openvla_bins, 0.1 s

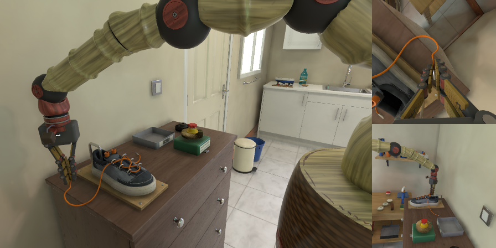R -370 165 646, 0 94 33, -96 9 -25, 4. Base. Camera 440, 1 -94 -33

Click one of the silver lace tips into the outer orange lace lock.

127 122 125 123 156 137 1 128 128 128
